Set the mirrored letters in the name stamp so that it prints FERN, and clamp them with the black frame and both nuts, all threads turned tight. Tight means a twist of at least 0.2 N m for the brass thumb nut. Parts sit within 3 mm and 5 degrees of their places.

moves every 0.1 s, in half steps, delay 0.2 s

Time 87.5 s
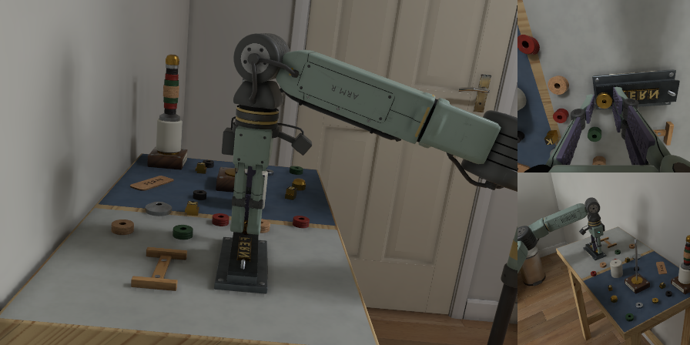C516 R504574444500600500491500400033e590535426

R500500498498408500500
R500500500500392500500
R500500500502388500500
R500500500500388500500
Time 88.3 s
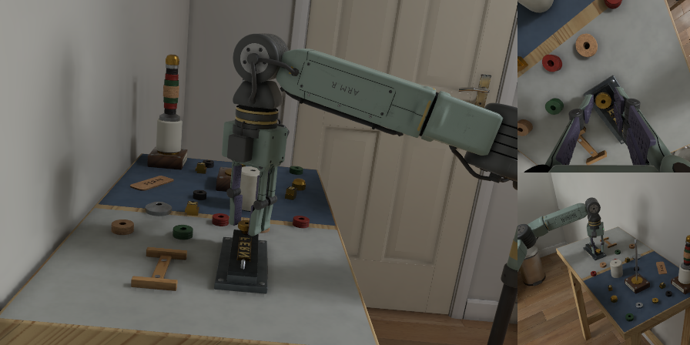C516 R504574444500600500593500463033e591531427

R500500500500386500500
R500498500500386500500
R500500498500386500500
R500500500500386500500
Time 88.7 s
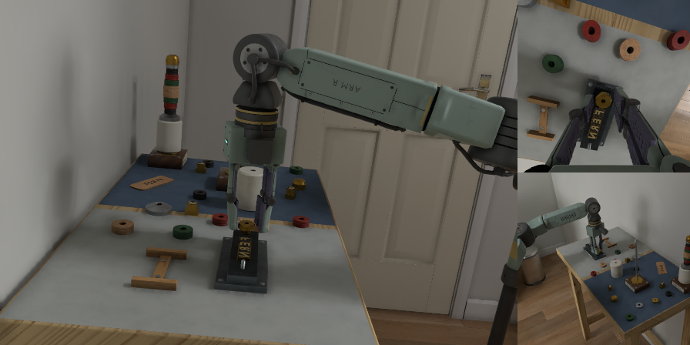C516 R504574444500600500584500554033e591528428

R502500500500388500500
R500500500498386500500
R500500500500388500500
R500500500500388500500
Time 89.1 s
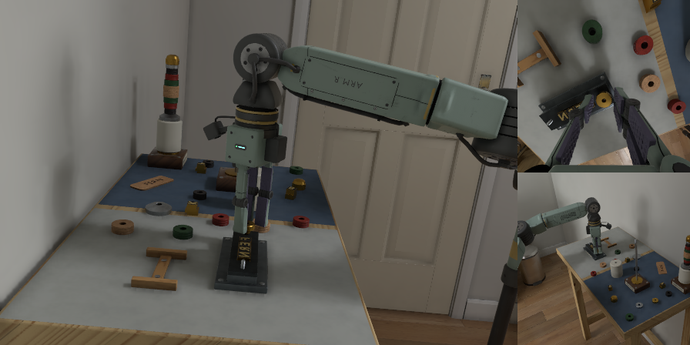C516 R504574444500600500525500597033e592526428

R502500500500386500500
R500500500500388500500
R500498500500388500500
R500500500498386500500
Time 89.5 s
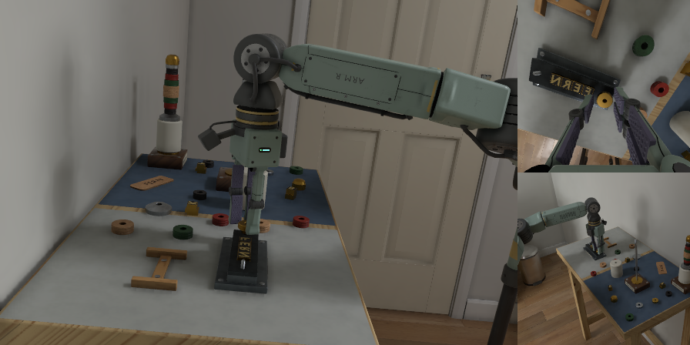C516 R504574444500600500446500584033e593522429

R500500502498386500500e500502500
R500500502500386500500
R500502498500388500500
R500498498500388500500e500504498
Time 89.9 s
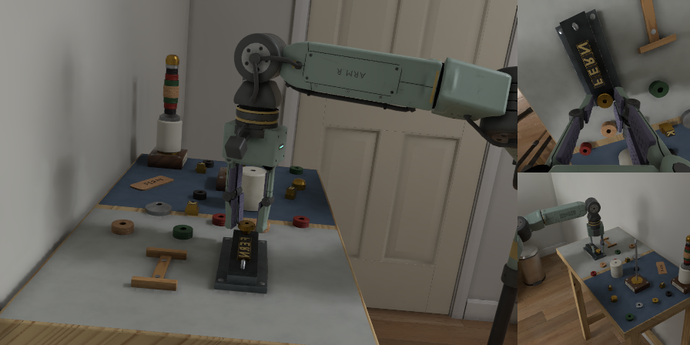C516 R504574444500600500401500516033e593521430

R500498502500384500500
R500502500500388500500
R500500500498400500500
R500500500500438500500e501496502
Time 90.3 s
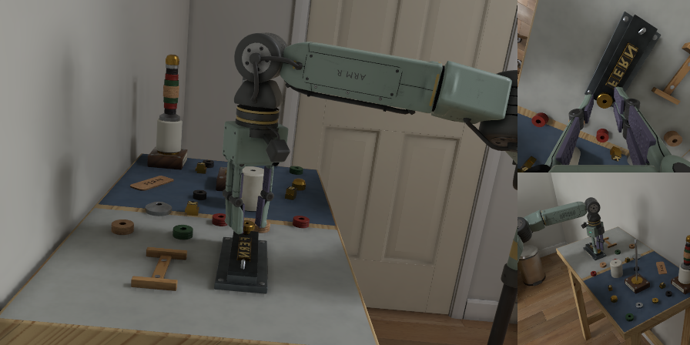C516 R504574444500600500422500437033e593520430

hold
hold
R500498500500500500485
hold
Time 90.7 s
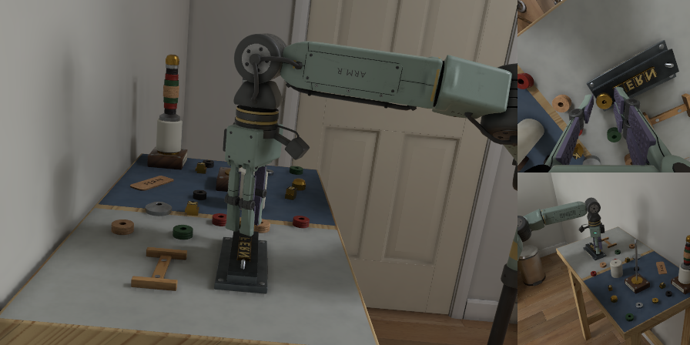C516 R504574444500600500451500413033e593519431

hold
hold
hold
hold
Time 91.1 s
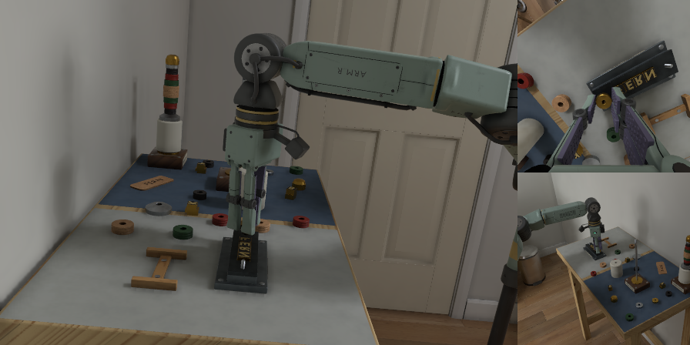C516 R504574444500600500451500413025e593519431

R502500500500512500500
R502500500500552500492
R502500500500590500500
R502500500500610500500
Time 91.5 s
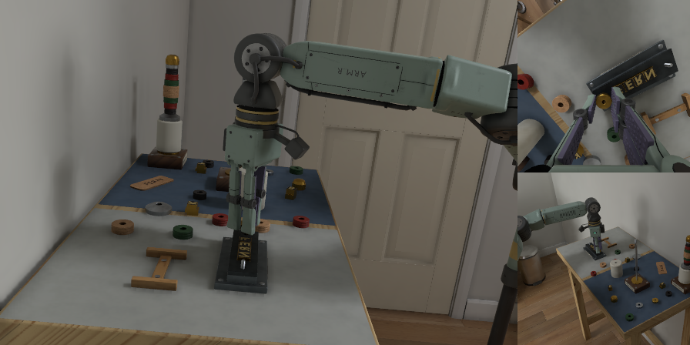C516 R504574444500600500438500422024e593520430

R502500500500616500500
R502500500500614500500
R502500500500614498500
R502500500500614498500
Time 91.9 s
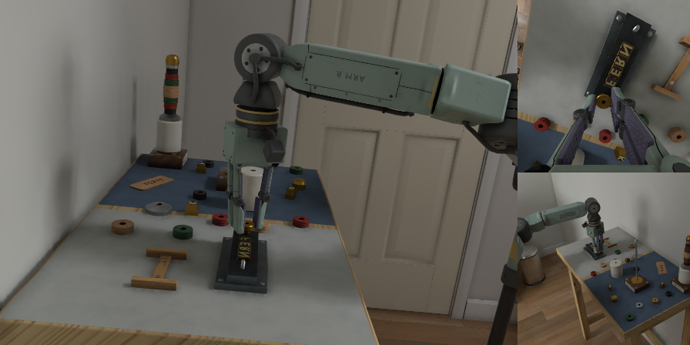C516 R504574444500600500402500481024e593523429

R504500501500614498500
R502500499500612500500
R502500499500614500500
R502500499500614500500
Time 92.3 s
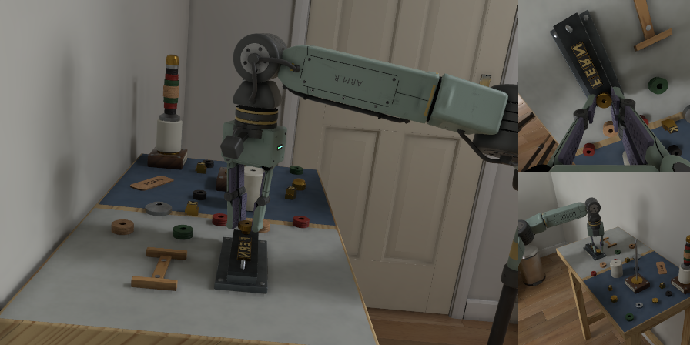C516 R504574444500600500420500560023e592527428

R502500499500612498504
R502500499500614498500
R502500499500614500500
R502500499500610500500
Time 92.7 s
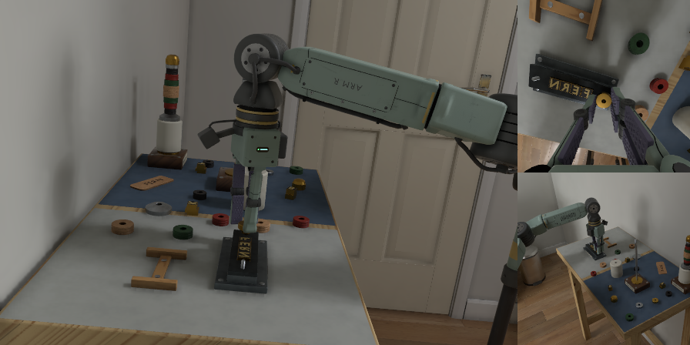C516 R504574444500600500503500600023e591529427

R502500499500612498500
R502500499500614498500
R502500499500612500500
R502500500500614500500
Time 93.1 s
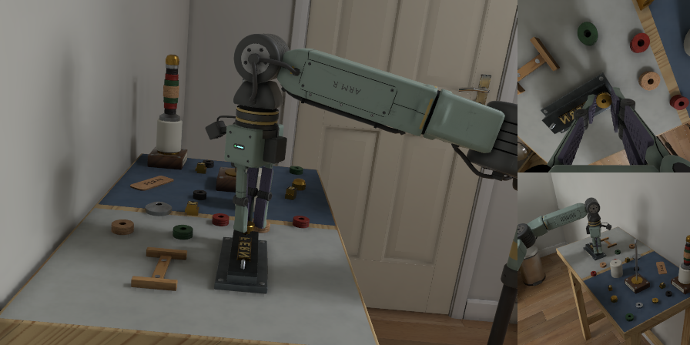C516 R504574444500600500568500573023e591532427

R502500500500614498500
R502500500500612498500
R502500500500612500500e500496500
R502500500500612500500e502488500
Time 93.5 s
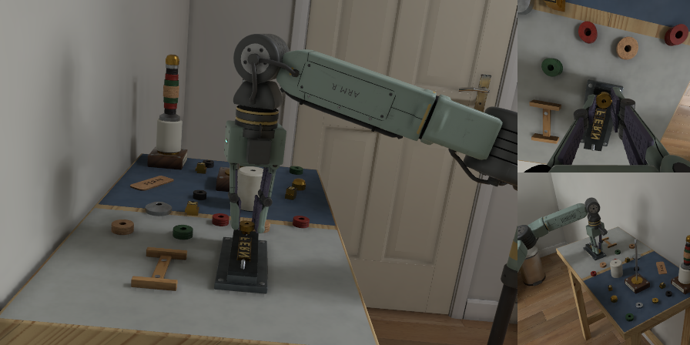C516 R504574444500600500600500498023e590534427

R502500500500612500500
R502500500500612498500
R502500500500612498500
R504500501500612500500
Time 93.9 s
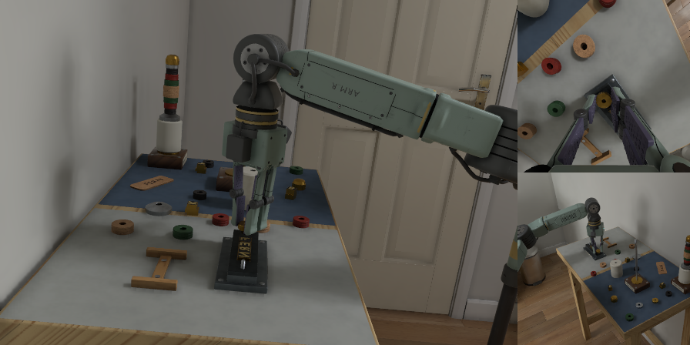C516 R504574444500600500558500418023e590533427

R504500501500602500500
R504500501500564500500
hold
R502500500500504498500
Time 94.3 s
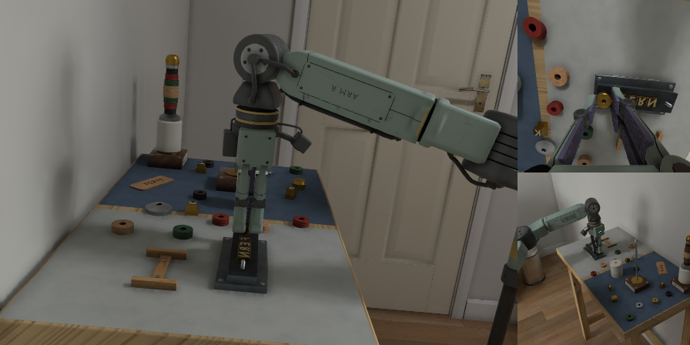C516 R504574444500600500497500400023e590535426

hold
hold
R504500501500500500510
hold
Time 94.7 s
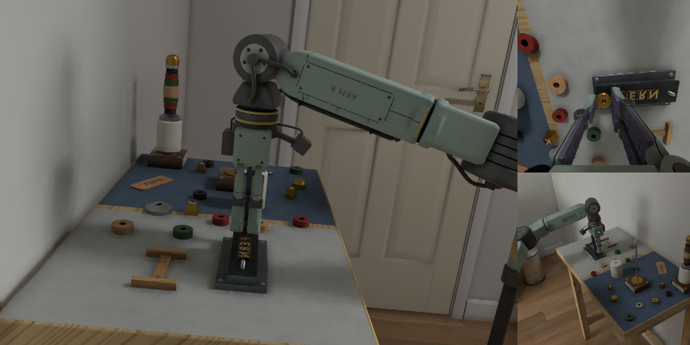C516 R504574444500600500492500400023e590535427

hold
R500500498
R498500500500488498500
R500500500500448498500
